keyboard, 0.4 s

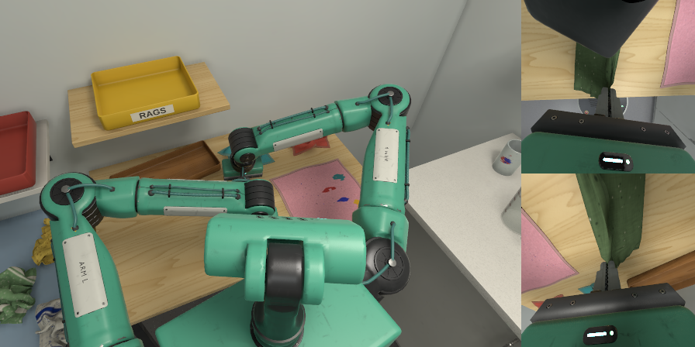R -55 809 681, -8 98 19, -98 -4 -19, 2. L -16 805 497, -7 98 17, 98 4 19, 3. Base. Camera 921, 0 74 67, 100 -1 0

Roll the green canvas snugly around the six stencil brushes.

R> d2 f2 k1 j2 L> d2 f3 j1
